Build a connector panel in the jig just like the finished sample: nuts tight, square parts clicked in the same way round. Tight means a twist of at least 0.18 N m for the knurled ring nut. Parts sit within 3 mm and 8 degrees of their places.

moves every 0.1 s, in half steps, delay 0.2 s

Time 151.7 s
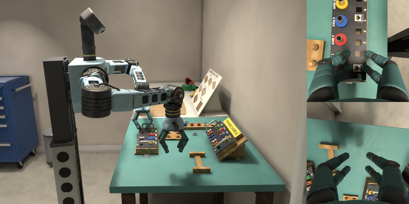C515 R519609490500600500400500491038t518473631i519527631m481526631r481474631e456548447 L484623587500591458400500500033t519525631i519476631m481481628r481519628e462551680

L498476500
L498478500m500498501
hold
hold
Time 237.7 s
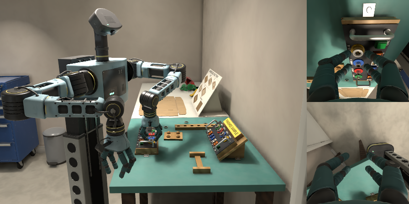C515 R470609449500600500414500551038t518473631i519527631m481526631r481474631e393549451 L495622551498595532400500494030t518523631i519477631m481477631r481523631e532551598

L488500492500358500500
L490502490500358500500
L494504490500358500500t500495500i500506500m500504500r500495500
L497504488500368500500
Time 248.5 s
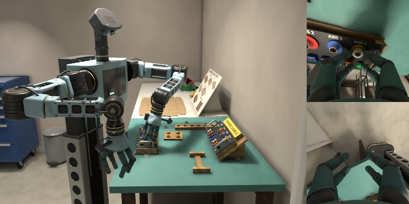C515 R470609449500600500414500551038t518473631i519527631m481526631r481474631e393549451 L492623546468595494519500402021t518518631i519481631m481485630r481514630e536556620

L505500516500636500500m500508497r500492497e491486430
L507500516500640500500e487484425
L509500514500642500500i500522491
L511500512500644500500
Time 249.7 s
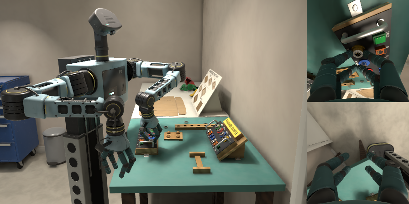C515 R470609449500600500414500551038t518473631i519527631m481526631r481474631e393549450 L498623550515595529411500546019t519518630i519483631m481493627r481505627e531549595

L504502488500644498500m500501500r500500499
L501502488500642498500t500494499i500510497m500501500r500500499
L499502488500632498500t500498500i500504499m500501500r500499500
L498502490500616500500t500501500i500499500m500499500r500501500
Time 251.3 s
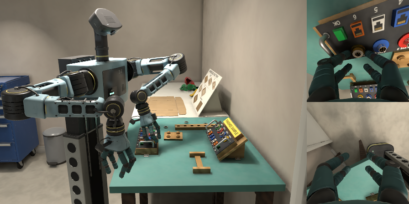C515 R470609449500600500414500551038t518473631i519527631m481526631r481474631e393549451 L500623546532594492523500597031t519523631i519476631m481478631r481522631e532539599

L493498516500358500500
L489498516500358500500
L487498513500358500500
L486498511500358498500
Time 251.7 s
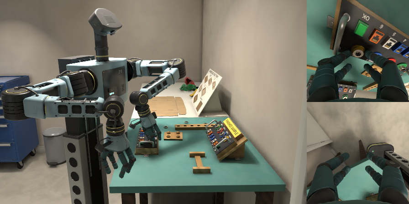C515 R470609449500600500414500551038t518473631i519527631m481526631r481474631e393549450 L499623549528595516450500587030t518523631i519477631m481477631r481523631e531545594

L486498509500358498500
L484500505500356500500
L484498501500356500500
L484500499500358500500
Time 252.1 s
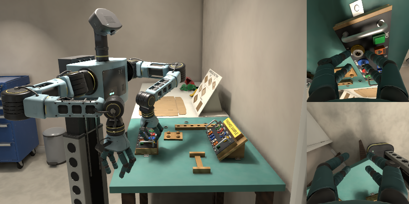C515 R470609449500600500414500551038t518473631i519527631m481526631r481474631e393549451 L497622551508595532403500524030t518523631i519477631m481477631r481523631e532550596

L486498495500358500500e516512557
L488498494500358500500e515508563
L490498492500356500500e513504565
L490500490500356500500
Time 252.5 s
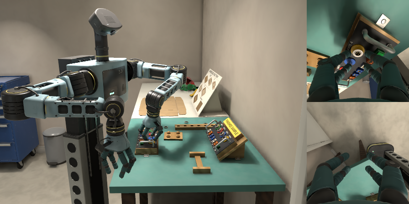C515 R470609449500600500414500551038t518473631i519527631m481526631r481474631e393549451 L494622550483595527416500446030t518523631i519477631m481477631r481523631e534554603

L495500488500362502500
L497500488500374502500
L498500492500402502500
L498498496500440500500
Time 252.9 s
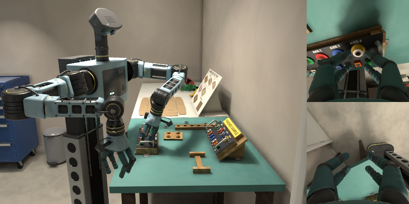C515 R470609449500600500414500551038t518473631i519527631m481526631r481474631e393549451 L492622548469595506481500402030t518523631i519477631m481477631r481523631e536555614

hold
hold
hold
hold
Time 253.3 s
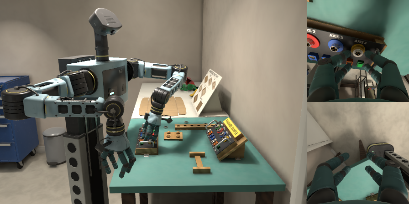C515 R470609449500600500414500551038t518473631i519527631m481526631r481474631e393549451 L492622546469595493523500403030t518523631i519477631m481477631r481523631e536555620

Lt500496500i500504500m500505500r500495500
hold
Lt500496500i500504500m500505500
Lt500496500i500504500m500505500r500495500
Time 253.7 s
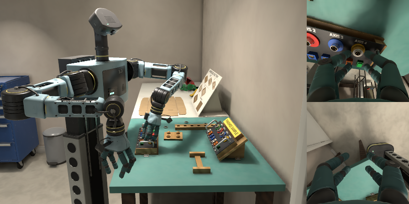C515 R470609449500600500414500551038t518473631i519527631m481526631r481474631e393549451 L492622546469595492524500403027t518521631i519478631m481479631r481521631e536555620

Lt500501500i500504500m500505500r500495500
Lt500501500i500499500m500505500
Li500499500m500505500r500495500
Lm500505500r500495500
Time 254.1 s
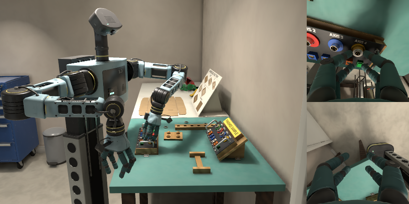C515 R470609449500600500414500551038t518473631i519527631m481526631r481474631e393549451 L492622546469595493524500403022t518519631i519481631m481485631r481515631e536555620

Lm500505500
Lm500505500r500495500
Lm500505500r500495500
Lm500505500
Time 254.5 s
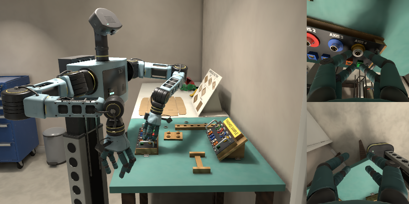C515 R470609449500600500414500551038t518473631i519527631m481526631r481474631e393549451 L492622546469595493524500403024t518520631i519480631m481490631r481511631e536555620

Li500501500m500502500
Lt500490497i500516495m500514493r500486493
Lt500495500i500505500m500503500r500496500
Lt500498499i500504499m500505498r500496498
Lt500489496i500519492m500519490r500482490
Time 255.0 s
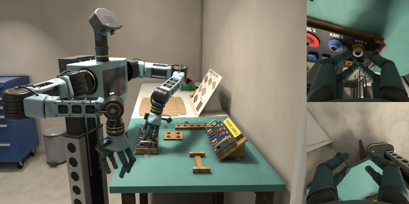C515 R470609449500600500414500551038t518473631i519527631m481526631r481474631e393549451 L492622546469595493524500403021t518519631i519481631m481494631r481507631e536555620

Lt500479490i500533482m500532478r500469478
L500500504498506500500t500476488i500537477m500536472r500465473
L500502506498532500500i500536478
L500506510500564500500t500484492i500527484m500534475r500467476
L501506512500596500500t500483492i500528483m500534474r500466475
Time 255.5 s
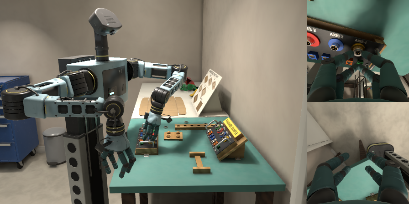C515 R470609449500600500414500551038t518473631i519527631m481526631r481474631e393549451 L492622546469595492524500403005t518511628i519490628m481495631r481505630e536555620

L503506514502616502500t500482491i500529482m500535473r500465474
L505506514500628502500
L507506514500634502500
L509506512500636500500
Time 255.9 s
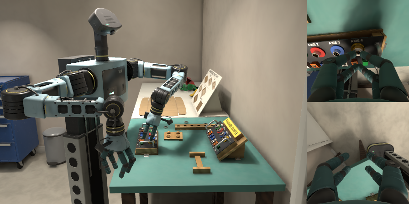C515 R470609449500600500414500551038t518473631i519527631m481526631r481474631e393549450 L492622548469595506480500402006t518511628i519489628m481496631r481505630e536555614

L512506510502636500500
L514506509502636500500
L514506507502636500500e484482447
L514506503500636500500e486476455
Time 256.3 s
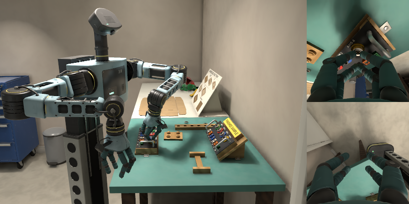C515 R470609449500600500414500551038t518473631i519527631m481526631r481474631e393549450 L493622550482595526418500442006t518511628i519489628m481496631r481505630e534554604

L514506501502636500500
L514506499502636500500
L512506495502634500500
L510506494502626500500
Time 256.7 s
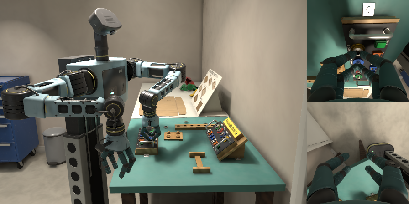C515 R470609449500600500414500551038t518473631i519527631m481526631r481474631e393549450 L496622551505595531401501514006t518512628i519489628m481496631r481505630e532550597

L508506492502610500500
L504506494502576500500
L502506498502542500500
hold
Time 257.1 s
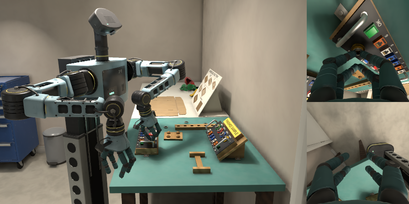C515 R470609449500600500414500551038t518473631i519527631m481526631r481474631e393549450 L499622549524595521434500575007t519512628i519489629m481496631r481505630e531546595

hold
hold
hold
L500506500500514498500
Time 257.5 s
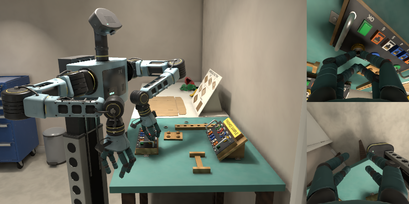C515 R470609449500600500414500551038t518473631i519527631m481526631r481474631e393549450 L499622549528595517448500585007t519512628i519489629m481496631r481505630e531545595

L500506498500528498500
L500506496500548500500
L500506496500560500500
L500506496500562500500
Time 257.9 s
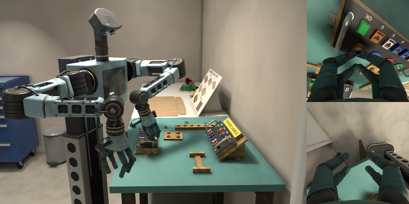C515 R470609449500600500414500551038t518473631i519527631m481526631r481474631e393549450 L499622549529595514455500590007t519512628i519489629m481496631r481505630e531544595

L500506496500552498500
L498506498500534500500
hold
hold
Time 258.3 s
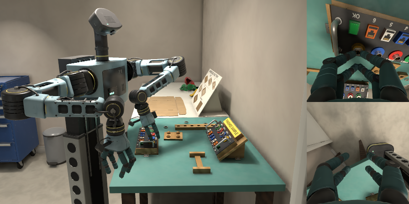C515 R470609449500600500414500551038t518473631i519527631m481526631r481474631e393549450 L500621547532595505485500599007t519512628i519489629m481496631r481505630e531542596

hold
hold
L498500502500500500500
hold
hold
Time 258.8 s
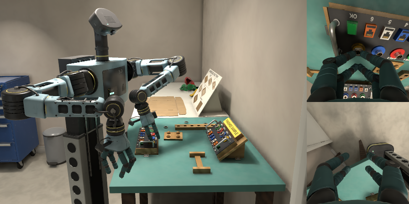C515 R470609449500600500414500551038t518473631i519527631m481526631r481474631e393549451 L500621547532595503489500599007t519512628i519488629m481496631r481505630e532541596

hold
L498500502500500500500
hold
Lm500534473r500466474
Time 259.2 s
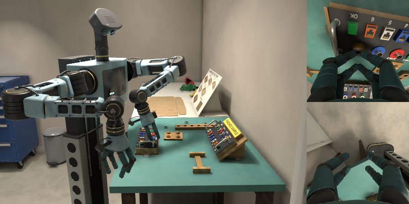C515 R470609449500600500414500551038t518473631i519527631m481526631r481474631e393549451 L500621547532595504488500599007t519512628i519489629m481496631r481505630e532541596

Li500530480m500534472
Lm500533472r500467473
Lt500484492i500526484m500528477r500473478
Lt500496498i500511495m500507492r500493492
Lt500508502i500493501m500484500r500516500
Lt500512503i500487502m500476502r500523502
Lt500514503i500485503r500522503
L500500504t500512502i500486502m500487501r500513501
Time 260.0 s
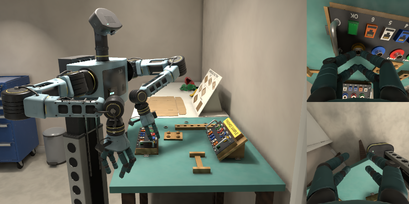C515 R470609449500600500414500551038t518473631i519527631m481526631r481474631e393549451 L500621547532595504488500599008t519513628i519489629m481493628r481507628e532541596

Lt500503500i500495500r500505500
Lt500499500i500499500m500499500r500500501
L500496502500502500500i500501500m500501500r500499500
L500492502500504498500
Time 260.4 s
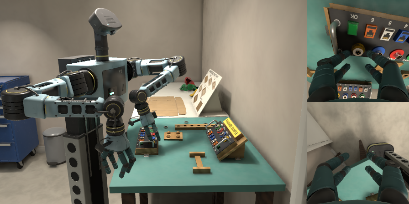C515 R470609449500600500414500551038t518473631i519527631m481526631r481474631e393549450 L500621547532595504488500599036t519527631i519475631m481473631r481527631e532541596

L498480502i500501500m500502500r500499500
L498464502r500499500
L498456502r500499500
L500460502m500501500r500499500
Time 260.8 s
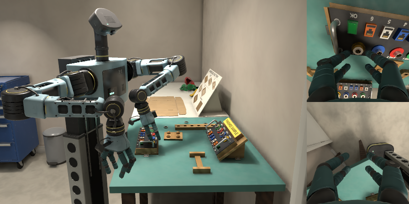C515 R470609449500600500414500551038t518473631i519527631m481526631r481474631e393549450 L500620547533594503490500599033t519524631i519475631m481474631r481526631e532541597

L500472502
Lm500501500r500499500
Lr500499500
hold
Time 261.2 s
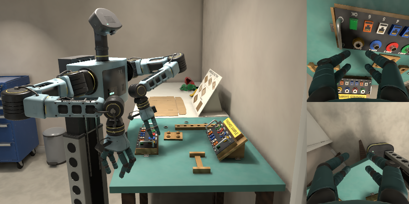C515 R470609449500600500414500551038t518473631i519527631m481526631r481474631e393549450 L500614547533594503490500599033t519524631i519475631m481475631r481525631e532537598

hold
B499500500
B490500499
B474499499
B460498498
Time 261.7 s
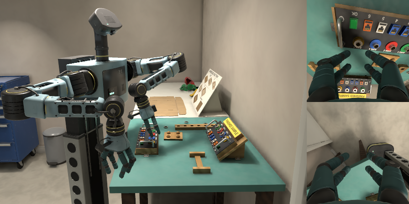C515 R470609449500600500414500551038t518473631i519527631m481526631r481474631e393549451 L500613547533594503490500599033t519524631i519475631m481476631r481525631e531537598

B451497497
B449498497
B454498498
B466499498
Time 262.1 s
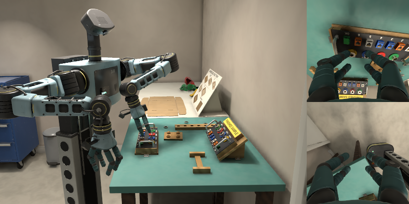C515 R455609454500600500414500552038t518473631i519527631m481526631r481474631e377549457 L485613552533594503490500600033t519524631i519475631m481476631r481525631e517537603

B483499499
hold
hold
hold
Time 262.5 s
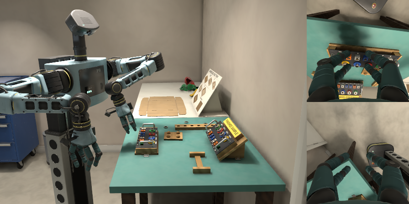C515 R439609460501600500415501552038t518473631i519527631m481526631r481474631e364549462 L470613558533594503491500600033t519524631i519475631m481476631r481525631e504537608

hold
hold
L503498514500492500500
L519500523500480502500
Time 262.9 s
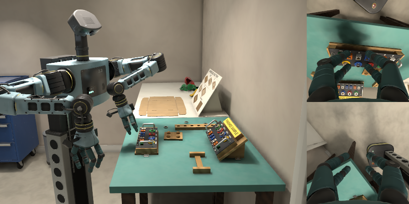C515 R441609459500600500415500552038t518473631i519527631m481526631r481474631e364549462 L472613557533594503491500600033t519524631i519475631m481476631r481525631e504537608

L540502544500462504500
L555500564498444504500
L571500585498426506500
L580500599496412506500
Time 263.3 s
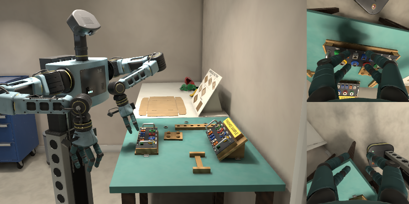C515 R441609459500600500415500552038t518473631i519527631m481526631r481474631e364549462 L474613560532595506482500598033t519524631i519475631m481476631r481524631e505537612

L588500608496406506500
L589500610496402506500
L587500612496400504500
L585500610496400504500
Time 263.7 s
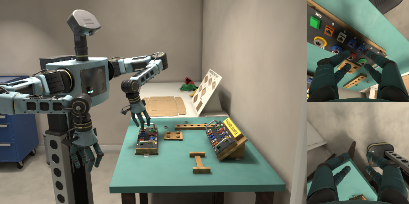C515 R441609460500600500415500552038t518473631i519527631m481526631r481474631e364549462 L487613575523596516441501581033t519524631i519475631m481476631r481524631e509538631

L585500610494400502500
L586500608494400502500
L584502606494400502500
L584502604494400500500e450510596
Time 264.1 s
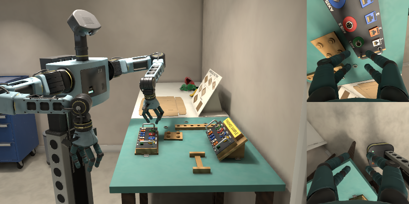C515 R441609459500600500415500552038t518473631i519527631m481526631r481474631e364549462 L501613593509597522407500537033t519524631i519475631m481476631r481524631e506540654

L584502602492400498500
L584500600492400496500
L584500598494400496500
L584504596494402496500
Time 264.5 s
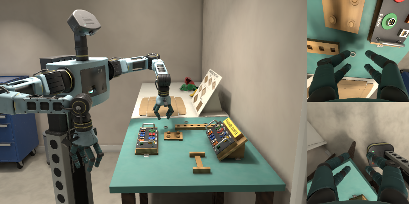C515 R441609460500600500415500552038t518473631i519527631m481526631r481474631e364549462 L514614609496598519402500481033t519524631i519475631m481476631r481524631e497542671

L580512589496406496500
L577522581496412494500
L571536573496420494500
L565548567498426494500
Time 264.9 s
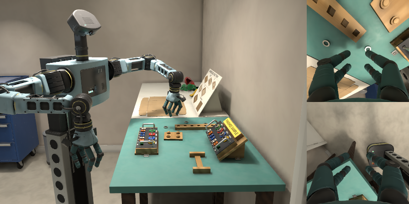C515 R441609460500600500415500552038t518473631i519527631m481526631r481474631e364549462 L528615624489599511427499432033t519524631i519476631m481476631r481524631e490545680

L558554556498436494500
L548552548500446494500
L537542536500460494500
L525530523500474494500
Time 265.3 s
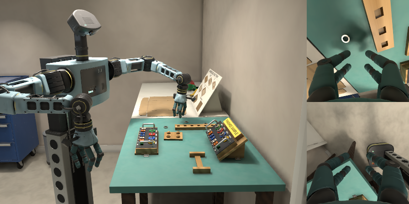C515 R441609460500600500415500552038t518473631i519527631m481526631r481474631e364549462 L539621635488599504462499408033t519524631i519476631m481476631r481524631e489547681

L513518513500486496500
hold
hold
hold
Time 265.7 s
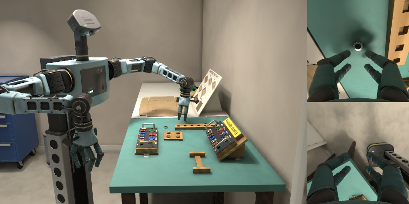C515 R441609460500600500415500552038t518473631i519527631m481526631r481474631e364549462 L544627640489599502480500402033t519524631i519476631m481476631r481524631e490548681

hold
hold
hold
L498498498
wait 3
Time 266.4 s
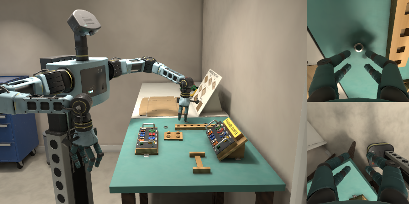C515 R441609460500600500415500552038t518473631i519527631m481526631r481474631e364549462 L544628640490599502481500402033t519524631i519476631m481476631r481524631e490548681

hold
L500504500
L502510498
L502518496e512498489
L502522496
L502522498
